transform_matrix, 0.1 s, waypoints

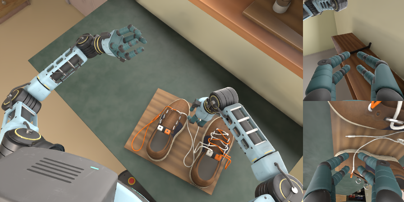R 483 -81 106, -5 30 -95, -98 -19 -1, 19, tips 19 -18 131, 19 18 131, -19 18 131, -19 -18 131. L 513 161 408, 20 -89 41, 98 20 -5, 15, tips 19 16 131, 19 -16 131, -19 -16 131, -19 16 131. Base. Camera 149 -127 1025, 31 23 -92, 48 -88 -6
right matrix: 0.180 -0.982 -0.052 0.483 -0.934 -0.187 0.305 -0.081 -0.309 -0.006 -0.951 0.106; gripper: 0.019; thumb: 0.019 -0.018 0.131; index: 0.019 0.018 0.131; middle: -0.019 0.018 0.131; ring: -0.019 -0.018 0.131
left matrix: 0.037 0.978 0.204 0.513 -0.408 0.201 -0.890 0.161 -0.912 -0.050 0.407 0.408; gripper: 0.015; thumb: 0.019 0.016 0.131; index: 0.019 -0.016 0.131; middle: -0.019 -0.016 0.131; ring: -0.019 0.016 0.131
base: 0.000 0.000 0.000

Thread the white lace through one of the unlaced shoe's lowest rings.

right matrix: 0.179 -0.982 -0.051 0.481 -0.934 -0.186 0.304 -0.080 -0.308 -0.007 -0.951 0.103
left matrix: 0.065 0.983 0.171 0.509 -0.371 0.183 -0.910 0.158 -0.926 -0.004 0.377 0.401
